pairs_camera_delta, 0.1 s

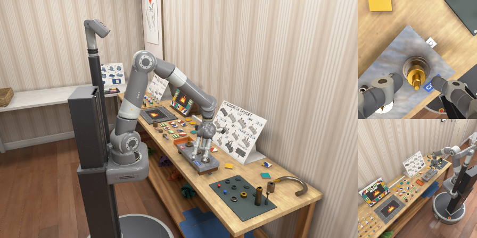R 152 183 1370, 0 94 35, -39 32 -86, 40, tips 0 -33 176, 30 121 160, 0 30 178, -30 125 157. Base. Camera 822, -1 -92 -39

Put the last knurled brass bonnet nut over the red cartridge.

position x=+5 y=-27 z=-21 rotation rx=-0.1 ry=-7.2 rz=-2.2 grip=+1 thumb thumb_x=+0 thumb_y=+0 thumb_z=+0 index index_x=+0 index_y=+4 index_z=-4 middle middle_x=+0 middle_y=+1 middle_z=+0 ring ring_x=+0 ring_y=+0 ring_z=+0 | base forward=+0 left=+0 turn_left=+0.0
